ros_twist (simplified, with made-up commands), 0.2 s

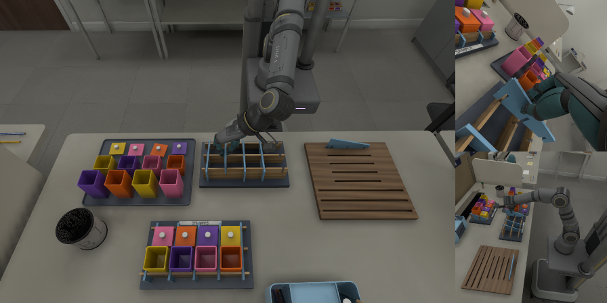R 486 -192 116, -1 -7 -100, 0 -100 7, 0, tips 13 35 104, 21 45 105, 5 45 105. Base. Camera 866 -182 694, -55 -1 -83, 0 100 -1

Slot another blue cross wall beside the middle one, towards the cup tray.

twist: {linear: {x: 0.001, y: -0.004, z: -0.022}, angular: {x: 0.00, y: 0.00, z: 0.00}}
gripper: {position: 0.000}
thumb: {thumb_x: 0.000, thumb_y: 0.000, thumb_z: 0.000}
index: {index_x: 0.000, index_y: 0.000, index_z: 0.000}
middle: {middle_x: 0.000, middle_y: 0.000, middle_z: 0.000}
cmd_vel: {linear: {x: 0.000, y: 0.000}, angular: {z: 0.00}}
